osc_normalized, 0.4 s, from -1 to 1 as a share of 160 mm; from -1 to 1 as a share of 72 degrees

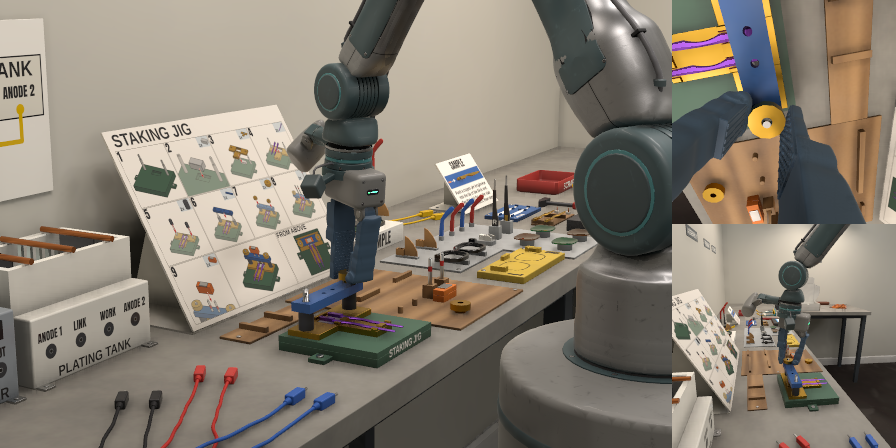R 541 28 75, 9 0 -100, 100 -2 9, 28. Base. Camera -689 866 454, 81 -55 -21, -56 -83 -1

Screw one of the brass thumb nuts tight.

[-0.005, -0.036, 0.000, 0.001, 0.000, -0.344, 0.64, 0.000, 0.000, 0.000]
